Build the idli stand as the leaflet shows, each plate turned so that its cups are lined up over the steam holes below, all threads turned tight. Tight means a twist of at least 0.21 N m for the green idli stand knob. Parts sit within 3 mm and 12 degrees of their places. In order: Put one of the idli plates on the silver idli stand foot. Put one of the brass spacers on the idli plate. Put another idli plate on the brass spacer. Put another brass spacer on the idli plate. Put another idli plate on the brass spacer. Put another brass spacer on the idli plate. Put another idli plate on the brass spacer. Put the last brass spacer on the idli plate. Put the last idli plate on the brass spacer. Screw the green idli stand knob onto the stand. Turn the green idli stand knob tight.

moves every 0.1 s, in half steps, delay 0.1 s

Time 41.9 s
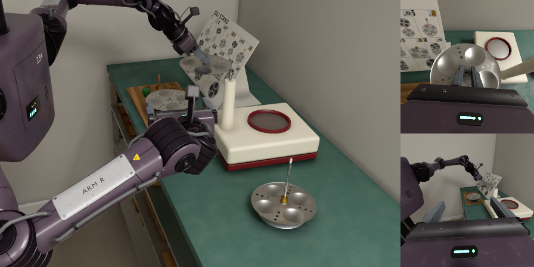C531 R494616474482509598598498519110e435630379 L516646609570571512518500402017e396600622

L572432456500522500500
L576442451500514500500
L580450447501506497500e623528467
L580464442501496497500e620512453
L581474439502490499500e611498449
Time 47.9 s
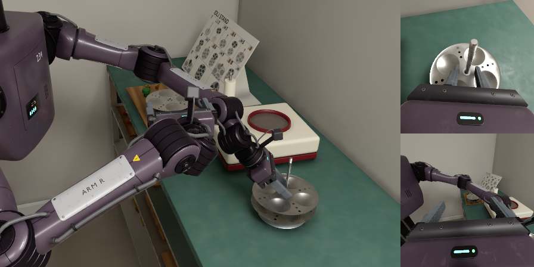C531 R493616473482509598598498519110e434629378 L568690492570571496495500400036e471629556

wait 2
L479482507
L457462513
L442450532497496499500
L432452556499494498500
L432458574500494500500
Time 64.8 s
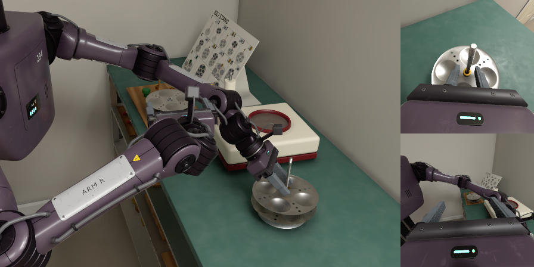C531 R494616473481509598598498519110e434629378 L568688492568569477469500405036e469631565

L479482511
L458464520500498500500
L441458538500492500500
L428462556500488500500
L423470568500484500500
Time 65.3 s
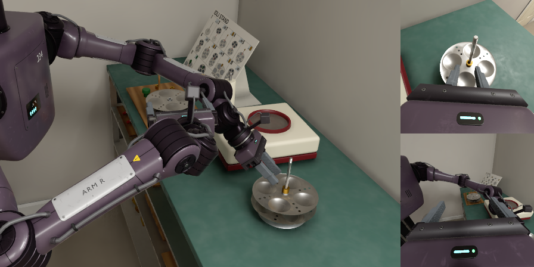C531 R493616473481509598598498519110e434629378 L558681498569569480472500404036e466631574

L425478573500480500500
L424482576501480502500
L424480576501480502500
L424480576500478500500
L424482576500478500500
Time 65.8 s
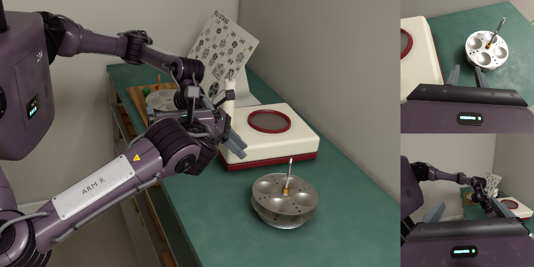C531 R494616474481509598598498519110e434629378 L537674518572569493490500401036e455631592

L426484579501480502500
L431488584501480502500
L438490589501478502500
L443494593501478502500
L450500598501478502500
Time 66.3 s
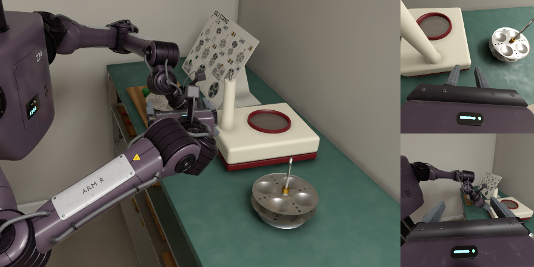C531 R493616474481509598598498519110e434629378 L519671540572570506509500400036e443627605

L456506602500478500500
L466510604500480500500
L473514604501482502500
L479516601501482502500
L480516603500480500500
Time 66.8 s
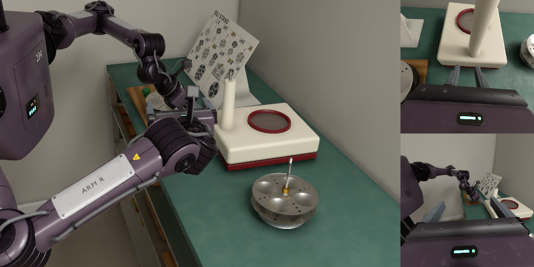C531 R493616474481509598598498519110e434629378 L509674569568570520528500404036e423617618

L475516603500478500500
L470514602500474500500
L464512600500470500500
L459510598500470500500
L453508595500468500500e464476501
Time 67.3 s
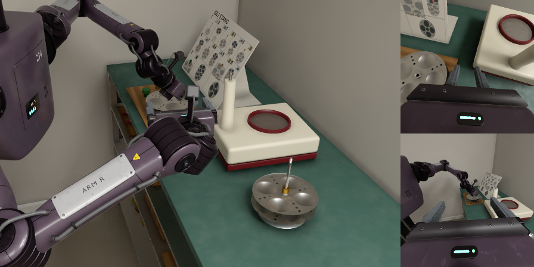C531 R493616474481509598598498519110e434629378 L502678598561570536551500414036e406604622

L450506590500466500500
L450504581500464500500
L448502573500466500500
L453500561500470500500
L459500546501476502500
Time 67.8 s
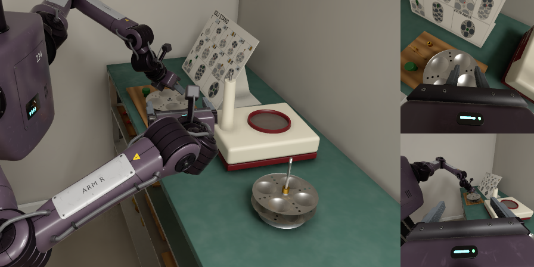C531 R494616474481509598598498519110e435630378 L488680621547570553575499434036e398597622

L471500531501482502500
L482498521500488500500
L489498510500494500500
L493498504
hold
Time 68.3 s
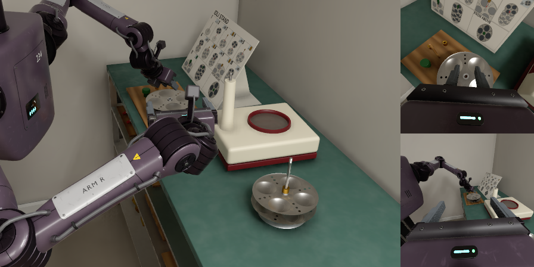C531 R494616474481509598598498519110e435630378 L483680628539571559583500444036e396595621

hold
L497498499
hold
L497500499
L497516499
L496534497
L497540495
L498536496
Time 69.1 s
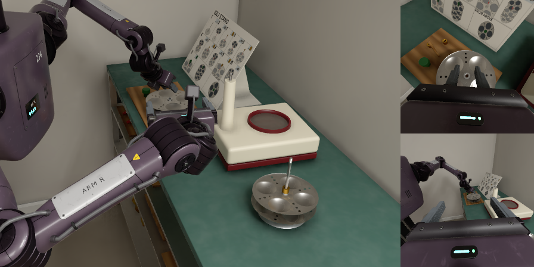C531 R493616474481509598598498519110e435630378 L482684628539571559583500444036e397596622

L497528499
L496518497
L496508497
hold
hold
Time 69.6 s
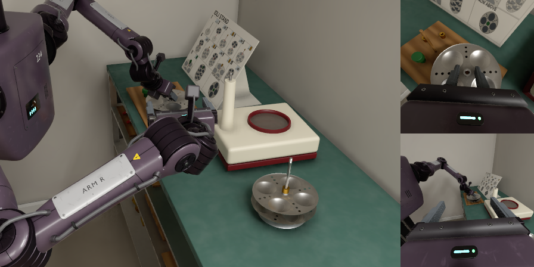C531 R493616474481509598598498519110e435630378 L482691628539571559583500444036e400598622

hold
hold
L497500499500498500464
hold
hold
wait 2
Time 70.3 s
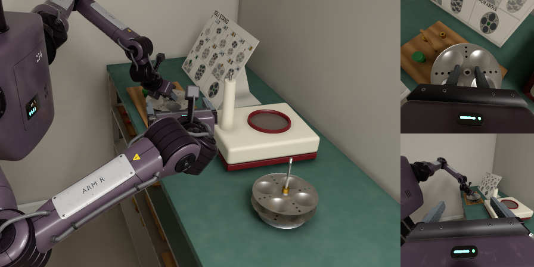C531 R493616474482509598598498519110e435630378 L482691628539571559583500445031e400598622

hold
L500496500
L500482500
L499464498
L497460499
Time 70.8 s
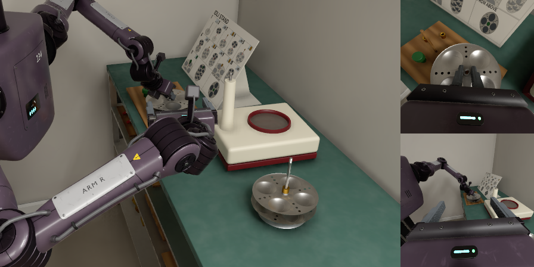C531 R494616474481509598598498519110e435630378 L482690628539571559583500445018e400598622

L497468499
L499482498
hold
hold
hold
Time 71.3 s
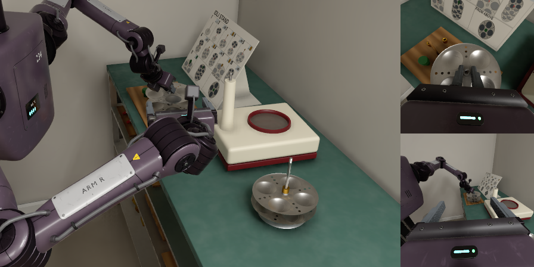C531 R493616474482509598598498519110e435630378 L482684628539571559583500445018e398596622

hold
hold
L496496497
hold
L498498496
L498498496
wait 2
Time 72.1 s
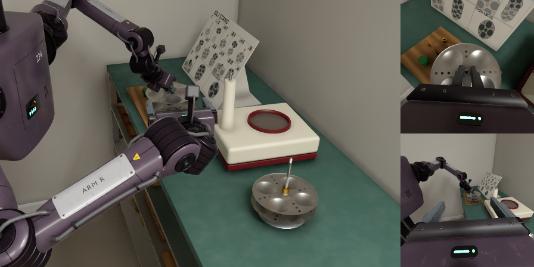C531 R494616474481509598598498519110e435630378 L482684627539571559584500445018e398596622

L527488491500510500500
L559478483500518500500
L581470478500524500500
L593468474499528498500
L596466472501528497500
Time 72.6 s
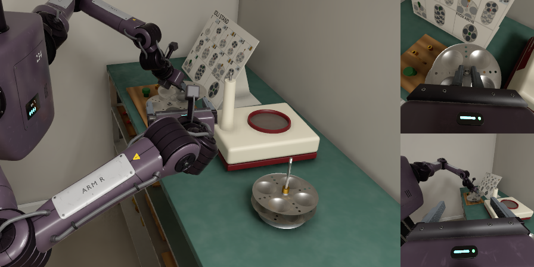C531 R494616474482509598598498519110e435630378 L497680624547571552574500433018e401599622

L596464472502528499500
L594464473500530500500
L594464473499530498500
L595464470499530498500
L594464469501528497500e557532488
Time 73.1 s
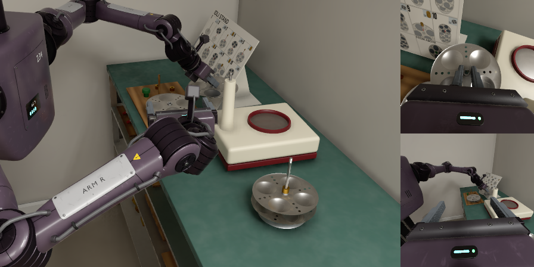C531 R494616474482509598598498519110e434630378 L524671617560571537553500415018e412608621

L591464466501528497500
L587460459500528500500
L580458451500528500500
L577454444501526497500
L568454435502524499500
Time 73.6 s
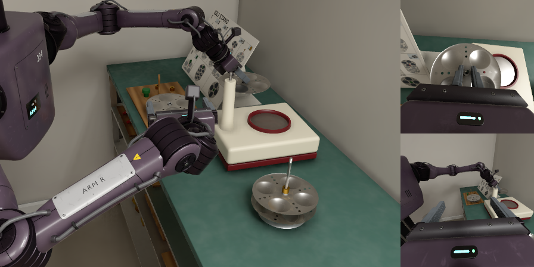C531 R494616474482509598598498519110e434629378 L549661606568571520528500404018e429616616

L559450428500522500500
L550450422499520498500
L540450416499518498500
L531450412500516500500
L522450409502514499500
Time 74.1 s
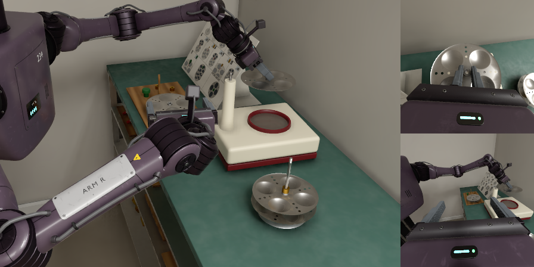C531 R494616474482509598598498519110e434629378 L565648585570571506509499400018e445617606

L516450406502512499500
L512452406500510500500
L508456403500512500500
L507462401500512500500
L504472401500514500500
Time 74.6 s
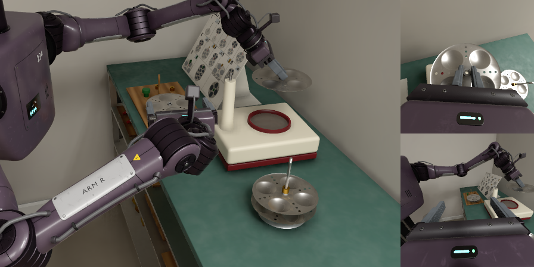C531 R494616474481509598598498519110e434630378 L570635556570571497496500400018e460612592

L503484397500518500500
L502496395499520498500
L499506394499520498500
L494518397500522500500
L493528400500524500500
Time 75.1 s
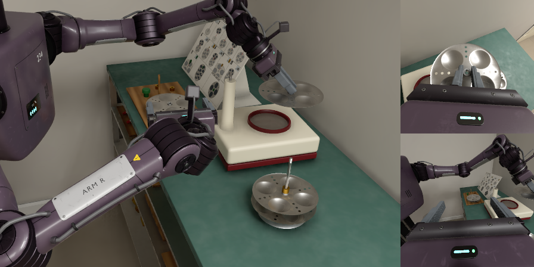C531 R494616474481509598598498519110e434630378 L571635529569571485479500402018e466612582

L492536403500524500500
L489542406500524500500
L488544409499524498500
L489542413497522499500
L491538428500518500500
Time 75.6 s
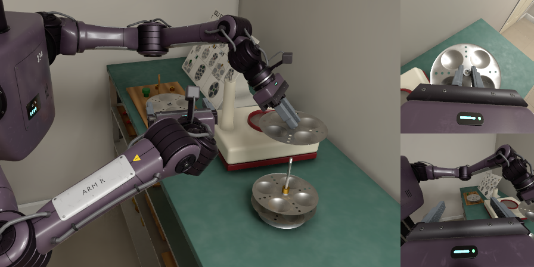C531 R494616473481509598598498519110e434630378 L569646502564571470457500410018e470616573

L491534444500514500500
L493528470499508498500
L494522489499504498500
L496512500
L496504502
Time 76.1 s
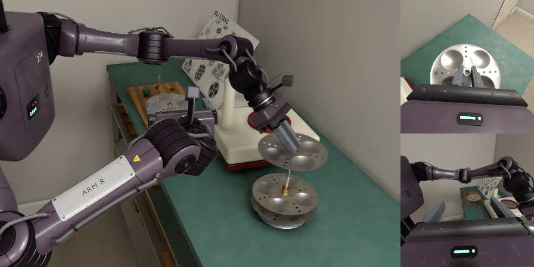C531 R494616473481509598598498519110e434630378 L568655492561571464449500414018e471620567

hold
hold
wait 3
L497496504
hold
L497496504
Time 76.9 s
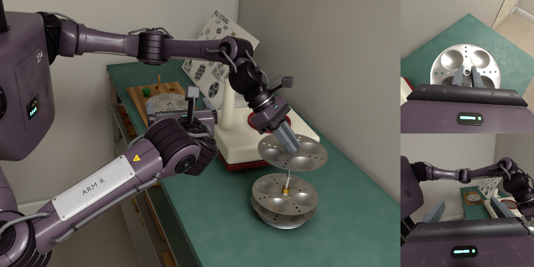C531 R494616473482509598598498519110e434630378 L568656492561571464449500414018e471620567

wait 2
L497504499
L497512499
L496518500
L496524502
L496542502
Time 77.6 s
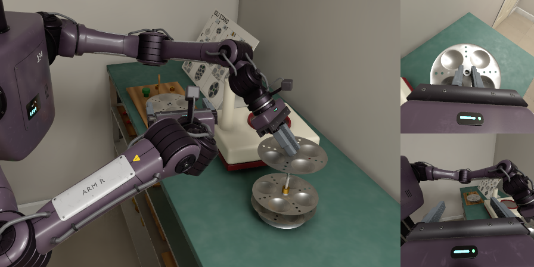C531 R494616473481509598598498519110e434630378 L568658492561571464449500414018e471622567

L496558502
L498564501
L498564501
L496554502
L496540502500500500500
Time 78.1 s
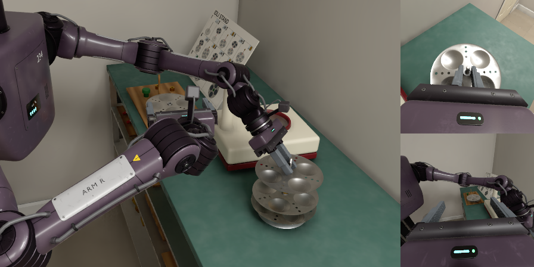C531 R494616473482509598598498519110e434630378 L568674492561571464449500414018e469628567

L496528502
L496518502
L496510502
hold
hold
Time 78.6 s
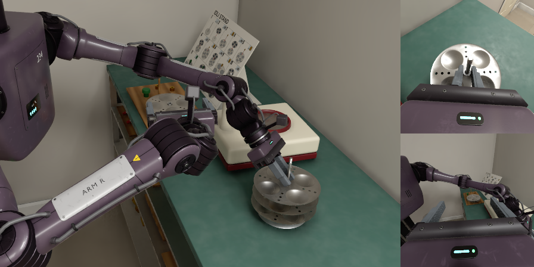C531 R493616473481509598598498519110e434630378 L568682492561571464449500414018e468631567

hold
L496500502501500502518
hold
hold
hold
hold
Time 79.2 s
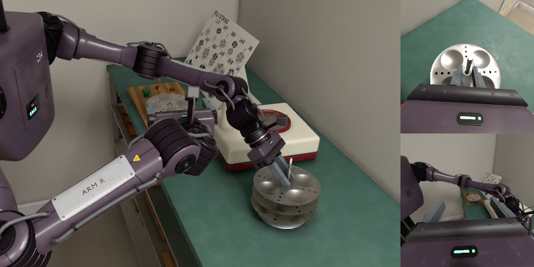C531 R493616473481509598598498519110e434630378 L568682492560571464449500414036e468631567

hold
hold
L498500501
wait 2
L481482515
L461464529500498500500
L447456550499492498500
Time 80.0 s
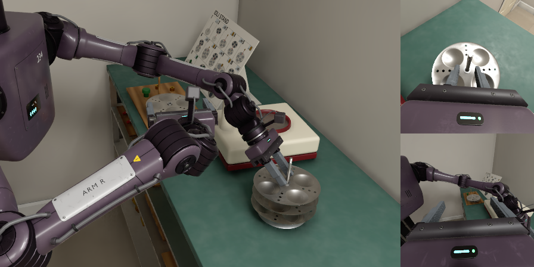C531 R494616473481509598598498519110e434630378 L564678495561571465450500414036e467631572

L434462568498486501500
L431472579498480501500
L432480585500478500500
L435484586500478500500
L435484586501476502500
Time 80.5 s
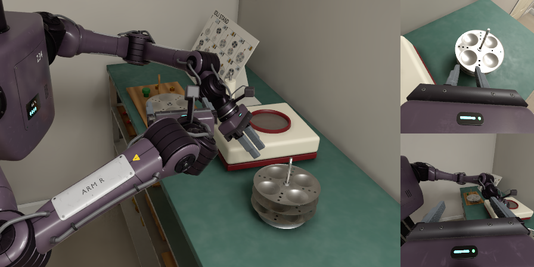C531 R493616474482509598598498519110e434630378 L548671514566571474464500407036e457631590

L433484587501476502500
L433482587500476500500
L433484587500478500500
L434484589501478502500
L437484592501478502500
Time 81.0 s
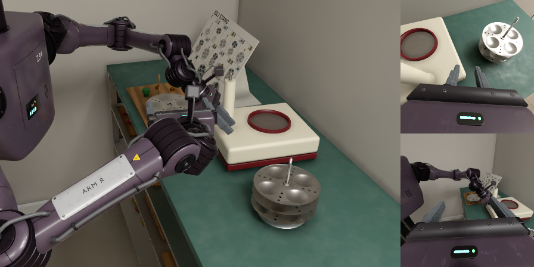C531 R493616474481509598598498519110e434629378 L529667538569571489485500401036e441626607

L440486592500478500500
L441488594500478500500
L445488597501478502500
L449490597499480503500
L452492598500482500500
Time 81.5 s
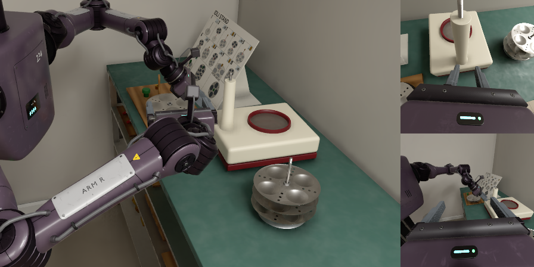C531 R493616474481509598598498519110e434629378 L514664564570572504506500400036e420614619

L455492600500482500500
L456494602500482500500
L461496602500484500500e424442492
L463496603500484500500e430454487
L466496604500484500500e438462485
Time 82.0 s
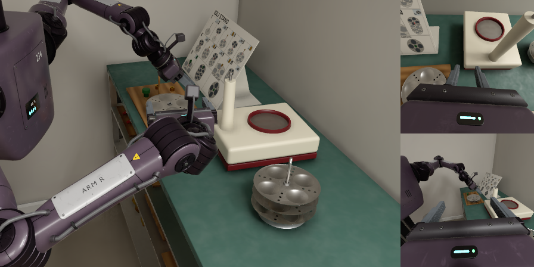C531 R493616474481509598598498519110e434629378 L502663593568572515522500403036e395594621

L468498603501486502500
L469498604500486500500
L469498604500486500500
L466496604500486500500
L468498603500486500500
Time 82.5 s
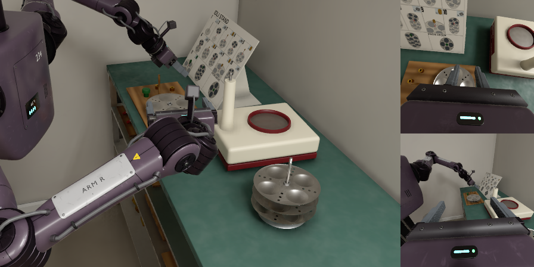C531 R493616474481509598598498519110e434629378 L494663622565572524536500407036e380584616

L466502604500486500500e485496492
L465506602500488500500e488500495
L462514596500492500500e495500498
L461526593e498502501
L459538585501502502500
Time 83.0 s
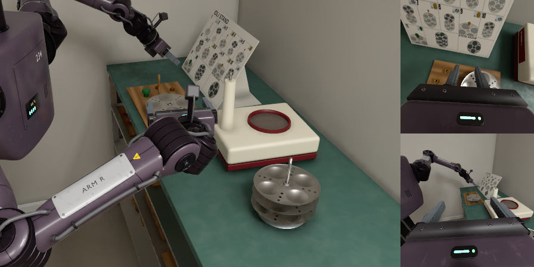C531 R493616474481509598598498519110e435629378 L484666651562573530545499411036e375582614

L457550577501508502500
L456560566502514499500
L455568555502518499500
L459568542500518500500
L466560529500518500500
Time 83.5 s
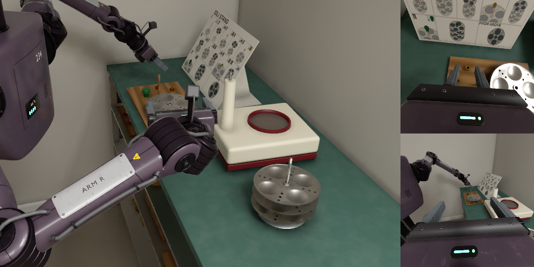C531 R493616474482509598598498519110e435629378 L473682670564573523534500406036e378585616

L475542517502514499500
L484524508502508499500
L492512502500504500500
L496504500500502500500
L497500499
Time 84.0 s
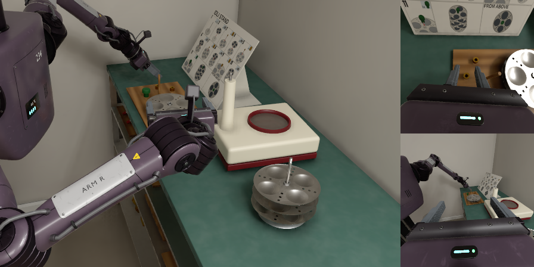C531 R493616474481509598598498519110e434629378 L468691674566573517525500403036e382590618

hold
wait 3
L498498496
L499498494
hold
hold
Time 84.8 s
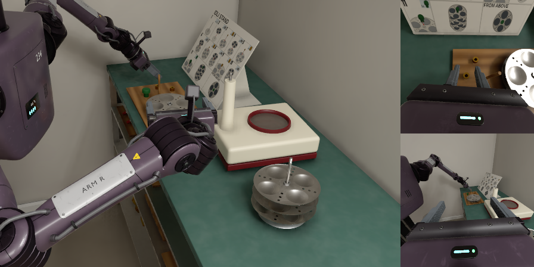C531 R493616474481509598598498519110e435629378 L468692674566573517525500403036e382590619

hold
L496518497
L496536497e514526509
L498538496
L497532499
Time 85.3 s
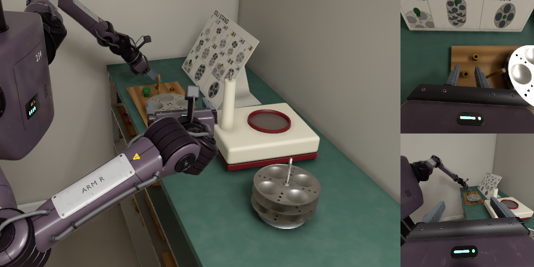C531 R493616474482509598598498519110e435629378 L468697673566573517525500403036e384593619

L496526497
L499518498
L499508498
L499500498
hold
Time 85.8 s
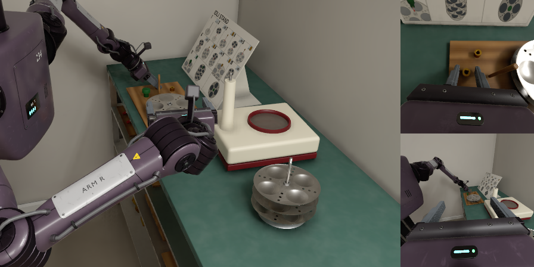C531 R493616474481509598598498519110e434629378 L468703673566573517525500403036e387597621

hold
L496498497500500500464
hold
hold
hold
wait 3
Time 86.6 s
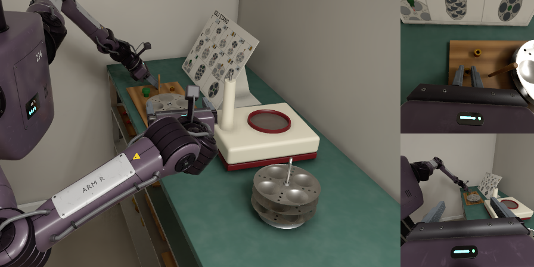C531 R493616474481509598598498519110e435629378 L468703673566573517525500403017e387597621

hold
L499490498
L499474498
L497462499
L497460499
L499464498
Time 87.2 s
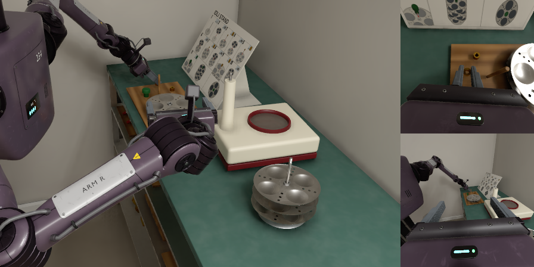C531 R493616474481509598598498519110e435629378 L468697673566573517525500403017e385594620

L499472498
L497480499
hold
hold
hold
L505474488500496500500
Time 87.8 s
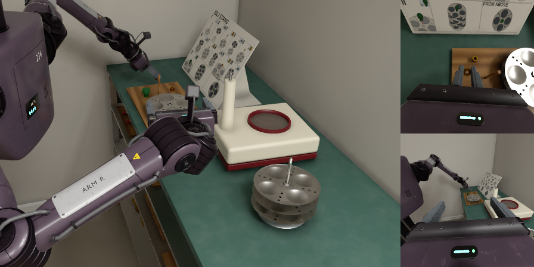C531 R493616474481509598598498519110e435629378 L468692673566573517525500403017e382591619

L515446476500494500500
L522426464500492500500e471470484
L527418452500490500500e467470481
L529420444500492500500
L532426436
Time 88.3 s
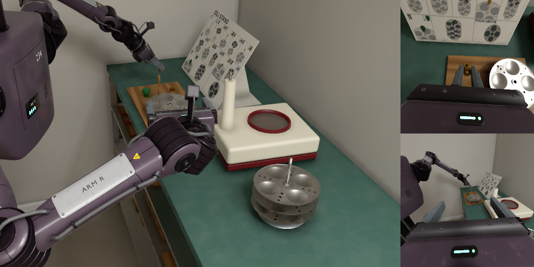C531 R493616474481509598598498519110e434629378 L474676664565573522532500405017e374582614

L532434427
L532442420500502500500
L533452413500506500500
L530460407500510500500
L530472403499514498500e500502500
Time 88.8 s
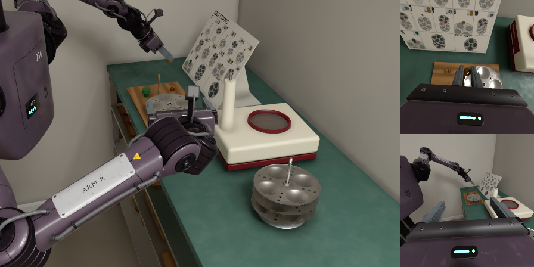C531 R494616474481509598598498519110e435629379 L482661645565573521531500405017e372577610

L531482400499516498500e507508505
L529490397500518500500e515508510
L527496396500520500500
L527498396500522500500
L527500396500522500500
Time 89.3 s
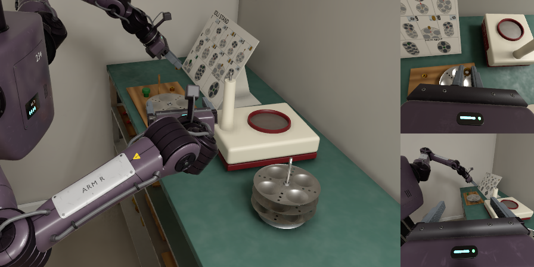C531 R494616474481509598598498519110e435629379 L491657617568573511515500401017e373578611

L527500396500522500500
L525502397500520500500
L525502397497520499500
L527500396497522499500
L530500398500520500500
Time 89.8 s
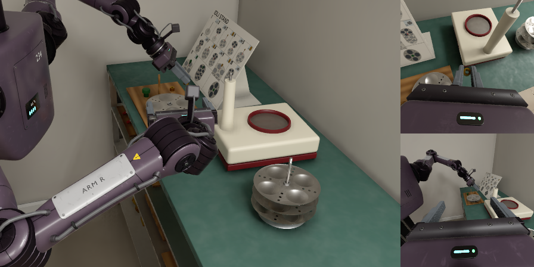C531 R494616474481509598598498519110e435629379 L499658588568573496495500400017e384583617

L533500399500518500500
L536500400500516500500
L539498403500516500500
L543496405500514500500
L547496408502510499500e620606471
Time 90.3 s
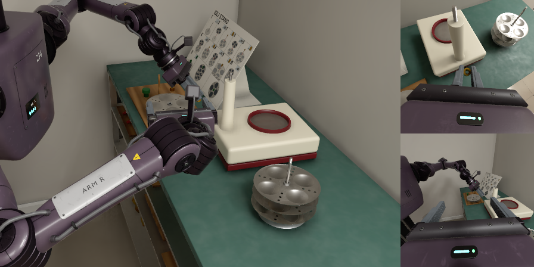C531 R494616474482509598598498519110e435629378 L509658561566573484477499403017e408603622

L552496410502508499500
L556494409500508500500
L558494413500506500500
L560494417499506498500
L565494421
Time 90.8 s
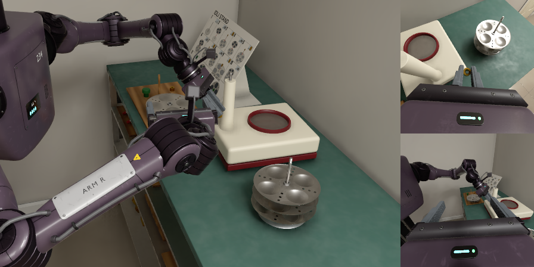C531 R494616474482509598598498519110e434629378 L525657536565573479470500405017e439625609

L567492425
L568490426
L570490427
L571492429
L570492432
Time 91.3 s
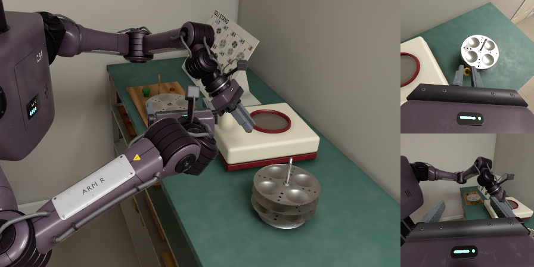C531 R494616474482509598598498519110e434629378 L545656515564573478468500405017e459629588

L570490432499498498500
L569492434
L558496443
L547500455
L528508476
